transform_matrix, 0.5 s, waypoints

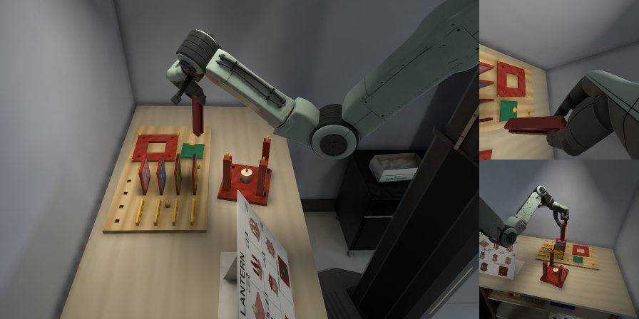R 508 -425 351, -41 -28 -87, 50 -87 5, 9, tips 19 35 148, 21 71 150, 8 54 75, -14 51 67. Base. Camera 648 402 846, -24 -71 -66, -96 29 3
matrix: 0.764 0.497 -0.411 0.508 0.412 -0.867 -0.282 -0.425 -0.497 0.046 -0.867 0.351; gripper: 0.009; thumb: 0.019 0.035 0.148; index: 0.021 0.071 0.150; middle: 0.008 0.054 0.075; ring: -0.014 0.051 0.067
base: 0.000 0.000 0.000

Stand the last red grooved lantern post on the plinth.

matrix: 0.859 -0.083 -0.505 0.437 -0.092 -0.996 0.007 -0.441 -0.503 0.041 -0.863 0.318; gripper: 0.000; thumb: 0.020 0.048 0.145; index: 0.023 0.058 0.146; ring: -0.014 0.050 0.068
